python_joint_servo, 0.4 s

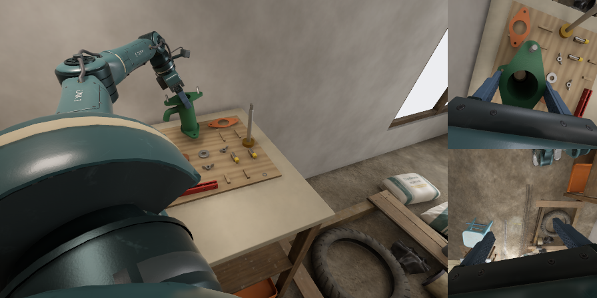R joints -4 119 20 109 122 -93 26, 357 -381 372, 0 0 -100, 0 100 0, 110. L joints 76 84 -77 41 -72 76 -57, 383 740 183, 36 -7 -93, -19 -98 0, 76. Torso joints 421. Base. Head 54 40. Camera 79 71 558, 45 62 -65, 81 -58 0
right.servo_j([-0.073, 2.079, 0.345, 1.894, 2.132, -1.632, 0.448])
right.gripper.move(0.110)
left.servo_j([1.322, 1.464, -1.340, 0.717, -1.264, 1.326, -0.989])
left.gripper.move(0.076)
torso.move(0.421)
base.move(0.000, 0.000, 0.000)
head.move(0.949, 0.700)

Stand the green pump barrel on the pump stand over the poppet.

right.servo_j([-0.065, 2.069, 0.338, 1.897, 2.126, -1.633, 0.447])
left.servo_j([1.453, 1.496, -1.267, 0.816, -1.481, 1.388, -0.641])
left.gripper.move(0.064)
head.move(0.947, 0.700)
